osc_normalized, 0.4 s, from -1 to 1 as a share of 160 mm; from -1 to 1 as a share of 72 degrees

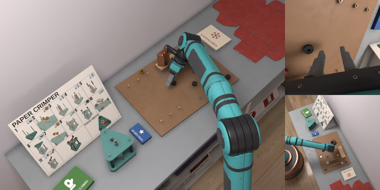R 765 -3 79, -12 47 -87, -61 66 44, 37. Camera -152 376 1403, 55 -14 -82, -34 -94 -7

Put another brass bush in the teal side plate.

[0.456, -0.454, -0.060, -0.238, -0.076, 0.105, 0.33]
